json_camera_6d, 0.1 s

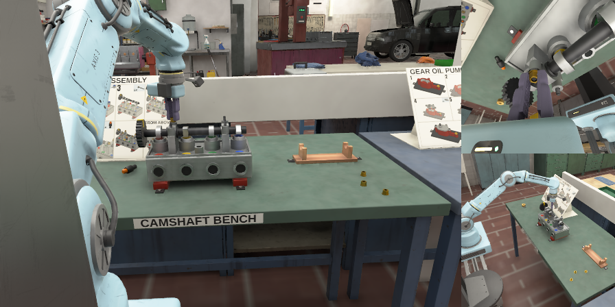R -155 -105 936, 2 94 34, 85 16 -50, 12. Base. Camera 395, -2 -94 -34
{"arm": {"position": [-0.155, -0.105, 0.936], "rotation": [0.523, -0.296, 0.799, 0.852, 0.163, -0.497], "gripper": 0.012}, "base": [0.000, 0.000, 0.000]}

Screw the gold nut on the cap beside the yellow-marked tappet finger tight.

{"arm": {"position": [-0.157, -0.102, 0.936], "rotation": [0.516, -0.292, 0.805, 0.856, 0.160, -0.491], "gripper": 0.006}, "base": [0.000, 0.000, 0.000]}
